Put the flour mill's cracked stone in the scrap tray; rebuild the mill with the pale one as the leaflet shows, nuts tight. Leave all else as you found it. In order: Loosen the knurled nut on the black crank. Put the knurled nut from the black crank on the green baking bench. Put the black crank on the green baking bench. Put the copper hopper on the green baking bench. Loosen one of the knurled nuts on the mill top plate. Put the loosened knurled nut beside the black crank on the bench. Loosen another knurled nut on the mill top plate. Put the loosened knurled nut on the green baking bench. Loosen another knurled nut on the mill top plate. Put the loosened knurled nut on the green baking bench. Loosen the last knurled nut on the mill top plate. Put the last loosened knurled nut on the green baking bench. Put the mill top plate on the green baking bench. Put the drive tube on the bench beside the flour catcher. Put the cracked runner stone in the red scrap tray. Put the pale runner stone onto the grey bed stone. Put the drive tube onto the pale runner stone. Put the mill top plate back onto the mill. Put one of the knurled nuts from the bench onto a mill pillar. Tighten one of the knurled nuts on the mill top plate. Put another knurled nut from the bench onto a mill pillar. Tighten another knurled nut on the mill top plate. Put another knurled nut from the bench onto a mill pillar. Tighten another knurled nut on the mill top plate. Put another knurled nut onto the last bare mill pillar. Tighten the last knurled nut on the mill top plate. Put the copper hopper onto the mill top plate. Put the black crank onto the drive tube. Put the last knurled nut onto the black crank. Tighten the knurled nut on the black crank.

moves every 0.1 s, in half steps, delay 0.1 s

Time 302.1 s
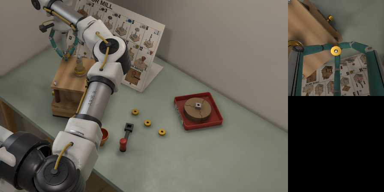C548 R444775546500600500494500600021t500484698i515506698m487514698e492702466

R505498496498638499500e487484500
R505498496498638499500
R506498495498638499500
R506498495500636500500m516478491e494480495
R505498494500636500500e490480497
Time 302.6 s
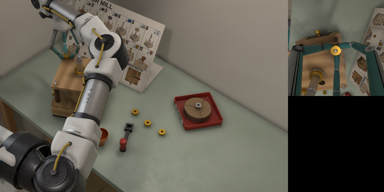C548 R444775546500600500582500557021t500483698i515506698m486511698e490698466

R503498492500630500500e491478496
R503498492500592500500i475495491m516478491e492484497
R503496492500548500500e496494499
hold
R500498493i479491491m515478491
